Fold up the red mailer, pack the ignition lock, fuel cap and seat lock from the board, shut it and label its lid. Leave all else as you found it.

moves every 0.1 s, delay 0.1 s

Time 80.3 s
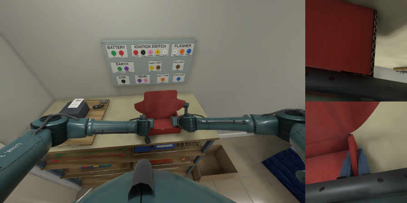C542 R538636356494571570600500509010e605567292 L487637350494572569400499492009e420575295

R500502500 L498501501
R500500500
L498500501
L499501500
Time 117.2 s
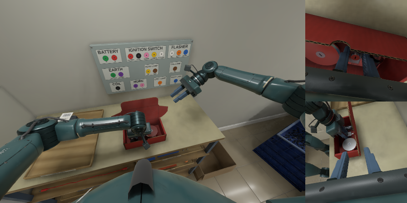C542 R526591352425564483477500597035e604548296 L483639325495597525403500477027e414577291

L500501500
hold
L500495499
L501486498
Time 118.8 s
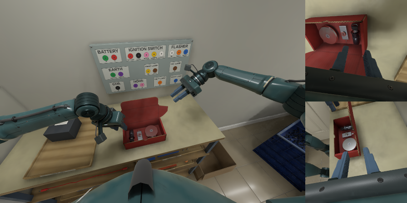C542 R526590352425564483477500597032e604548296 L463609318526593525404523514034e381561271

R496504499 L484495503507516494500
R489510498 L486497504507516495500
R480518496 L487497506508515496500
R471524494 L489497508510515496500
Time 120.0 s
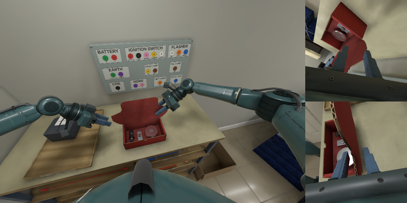C542 R503610347426564482477500597032e593558302 L448605324559576527440520578034e370558250

L491499506510516497500
L491499507510515497500
L492500511509515497500
L493503520509514497500e508508517
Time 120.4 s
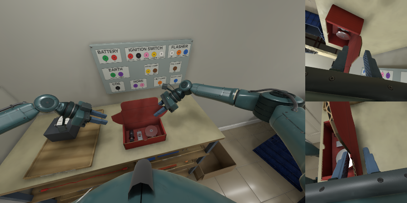C542 R502612346426564482477500597032e592558302 L444605327569569523460509591034e370560250

L494505528507510498500
L496506530
L499505523501501500500
L500503511
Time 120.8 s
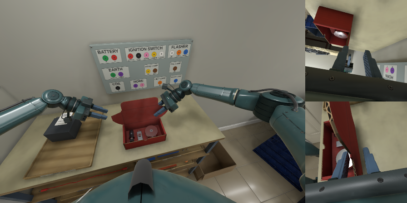C542 R502612346426564482477500597032e592558302 L441607338575564517477500597034e375564258

hold
hold
L500500500
R500500500500500500469 L500500500500500500531
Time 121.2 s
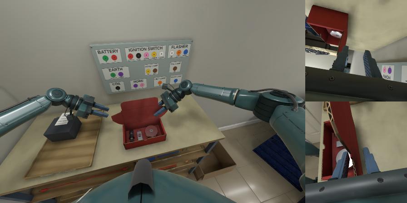C542 R502612346426564482477500597032e592558302 L441608341575564518477500597034e376565261

hold
hold
hold
hold
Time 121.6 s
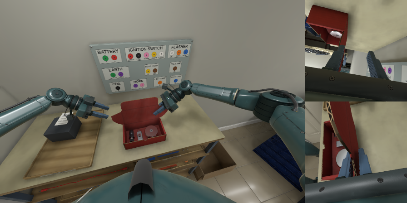C542 R502612346426564482477500597008e592558302 L441608341575564518477500597055e376565261

hold
R501500501 L503502504
R501500503 L508506511
R501500504 L512508508
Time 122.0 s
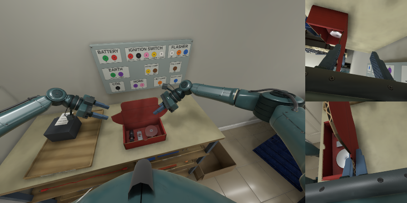C542 R502612346426564482477500597003e592558302 L441608341575564518477500597065e376565261

L513507496
L514505485
L516502480
L522501483
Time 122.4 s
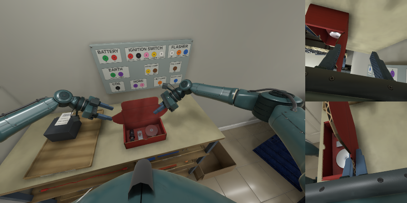C542 R502611347426564482477500597003e591558303 L446610342575564518477500597065e377567262

L527502491
L530502499e507503511
L530503505e510502516
L525503509
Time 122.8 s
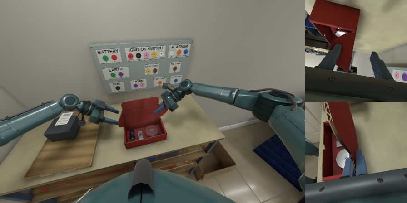C542 R502612347426564482476500597003e592558303 L456611336575564517477500597065e378567263

L519502510
L512501507
hold
L501500501
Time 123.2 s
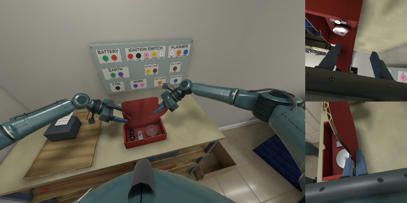C542 R502612347426564482477500597003e591558303 L466612339575564517478500597065e382569268

L500500501
hold
hold
L501500499500500500460
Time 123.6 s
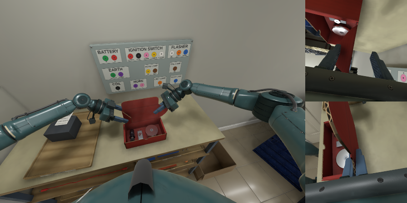C542 R502612347426564482477500597003e591558303 L466612340575564517477500597065e382569269

L501500497500501500460
L501500497500502500460
L501500497500502500460
L501500497500502500460
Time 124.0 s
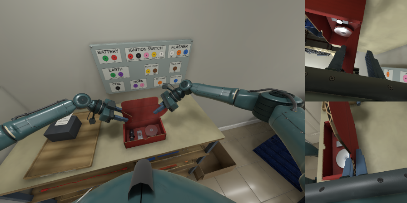C542 R502612348425564483478500597003e592558303 L467612338575564516480500598039e382569268

L501500497500502500466
L501500497
L501500497500501500500
L501500497
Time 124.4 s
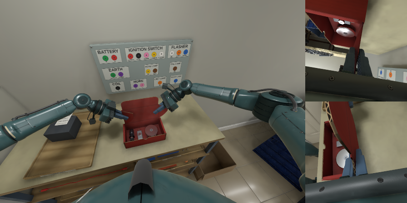C542 R502612347425564482477500597003e592558302 L467612337576564514482500598006e382569268

L501500498500501500500
hold
hold
R501500501500500500540
R501500501500500500540
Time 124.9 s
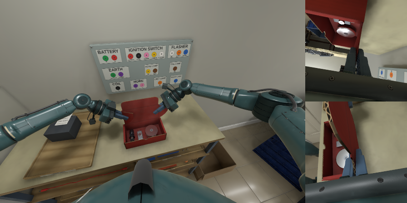C542 R502612347426564482476500597003e592559303 L467612337576564514482500598005e382569268

R500500500500501500540
R500500499500501500540
R500500500500500500540
R500500500500500500536
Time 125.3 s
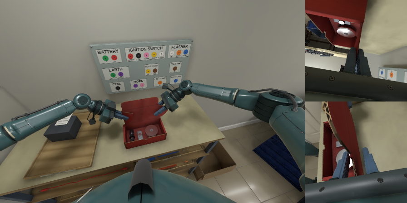C542 R502612347425564483477500597034e592558302 L467612337576564514483500598005e382569268

hold
hold
hold
hold
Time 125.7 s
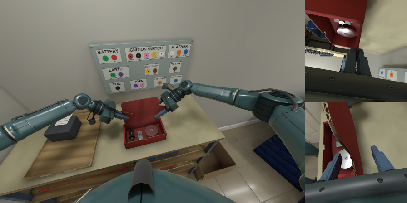C542 R502612347425564483477500597065e592559302 L467612337576564514483500598005e382569268

R507500502
R518500505
R531497508
R542491512e516494492
